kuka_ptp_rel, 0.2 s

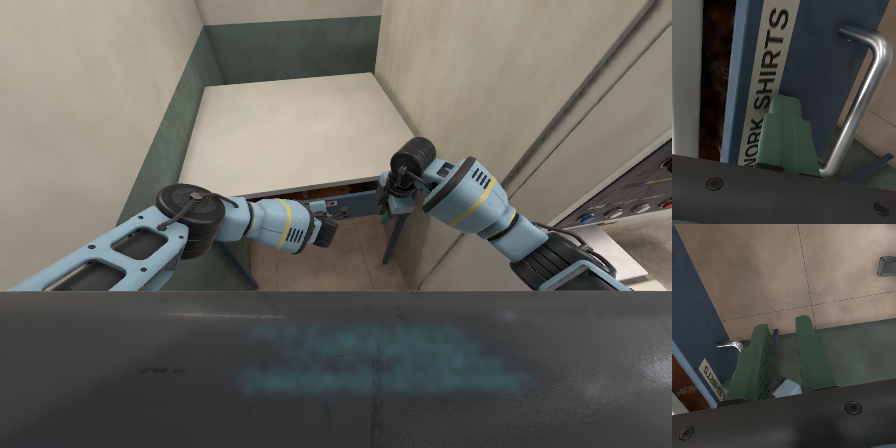R joints 59 25 -54 92 -126 97 -51, 486 -134 205, 7 11 -99, -98 -19 -9, 20. L joints 79 3 -123 64 19 -61 29, 596 67 90, 79 15 -59, -58 -11 -81, 0. Torso joints 510. Base. Head 0 54. Camera 94 0 713, 58 0 -81, 0 -100 0

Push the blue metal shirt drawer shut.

R: PTP_REL {A1 0.00, A2 0.05, A3 0.03, A4 0.11, A5 0.01, A6 0.03, A7 0.04}
L: PTP_REL {A1 -1.19, A2 -1.11, A3 1.66, A4 -6.33, A5 0.07, A6 3.67, A7 -3.23}
L: GRIP(0.4)
